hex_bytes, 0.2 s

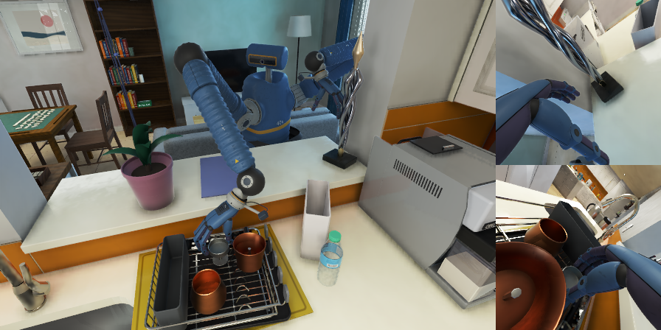R -113 643 562, -11 99 -6, -89 -12 -43, 78, tips 15 -5 142, 23 88 142, 6 88 142, -10 89 137. L 348 426 1145, 0 100 0, -68 0 73, 116, tips 15 27 139, 23 -111 142, 6 -111 142, -10 -112 137. Camera 755, -2 52 85, 100 4 0

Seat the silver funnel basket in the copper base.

80480480580080080070880183B8118007CA8008007CA8008007C9800807801800800800800000800800800800800800800800800800800800
